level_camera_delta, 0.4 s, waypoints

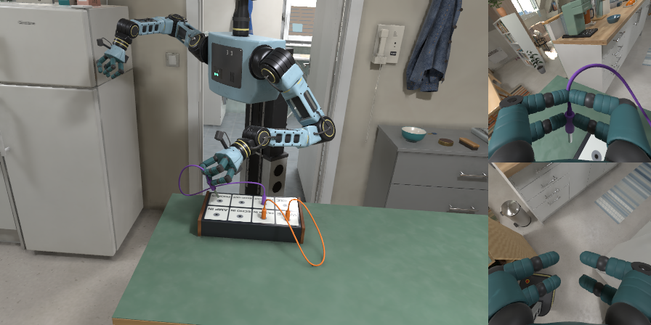R -550 324 1502, -38 84 -39, -72 0 70, 24, tips 19 -20 109, 19 20 109, -19 20 109, -19 -20 109. L -91 475 916, -66 39 -64, -56 30 77, 0, tips 19 5 107, 19 -6 108, -19 -11 108, -19 11 107. Base. Camera 1534, 2 41 91, 100 -5 0

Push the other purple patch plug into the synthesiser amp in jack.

R500500501500500500501t500500500i500500500m500500500r500500500 L513502523498483536500t500490491i500516484m500517485r500484486
